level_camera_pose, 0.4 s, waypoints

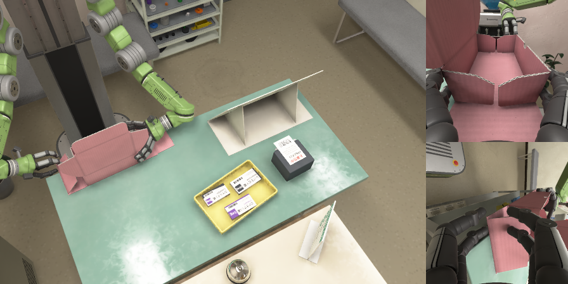R -580 1392 763, 67 59 45, 55 -80 22, 32, tips 19 -24 147, 18 24 147, -18 25 147, -18 -24 146. L -296 1370 848, -86 21 -47, -48 0 88, 126, tips 18 78 141, 18 -83 141, -18 -81 141, -18 79 142. Base. Camera 2266, 2 85 53, 100 -3 0
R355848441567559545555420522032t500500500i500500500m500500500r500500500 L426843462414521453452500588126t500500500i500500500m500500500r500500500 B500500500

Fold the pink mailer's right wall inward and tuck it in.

R356847441567559545555420522031m500496500 L426843462414522453452500588126t500490505i500515507m500528508r500470508 B500499500
